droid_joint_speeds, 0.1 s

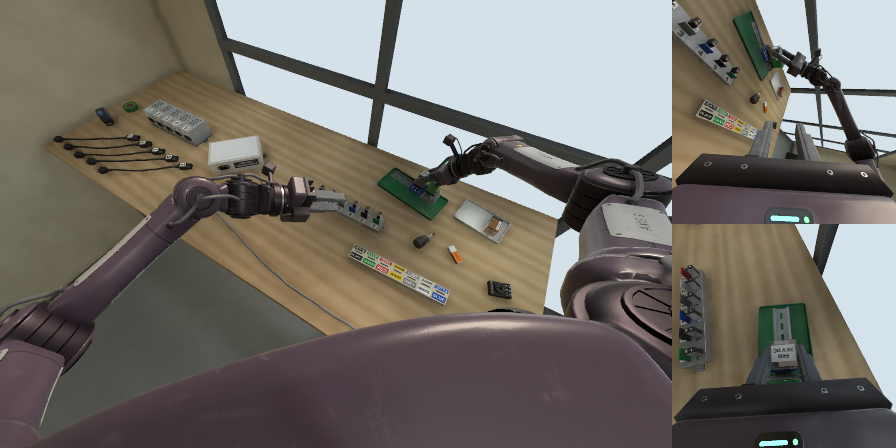R joints 59 55 -86 46 -31 26 56, 632 -463 886, 52 34 -78, 54 -84 0, 34. L joints 44 32 -57 98 -47 7 -53, 467 -105 1067, 3 -92 -40, -12 -40 91, 32. Torso joints 839. Base. Camera 124 -20 1536, 52 -13 -85, -24 -97 0

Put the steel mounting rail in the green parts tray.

[-0.15, -0.25, -0.01, -0.40, 0.14, 0.15, -0.07, 1.00, 0.00, 0.00, 0.00, 0.00, 0.00, 0.00, 0.00, 0.71, 0.000, 0.000, 0.000, 0.00]
